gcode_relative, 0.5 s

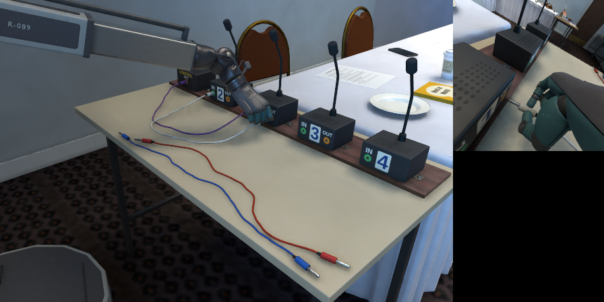R 853 -62 32, 22 8 -97, 36 -93 0, 0, tips 18 37 105, 20 57 104, 7 33 70, -8 29 64, -17 31 56. Base. Camera 354 -1045 549, 32 81 -49, 93 -37 -1

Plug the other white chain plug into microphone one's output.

G91 G1 X6.8 Y2.3 Z-0.4 A0.0 B0.0 C0.0 S0.6
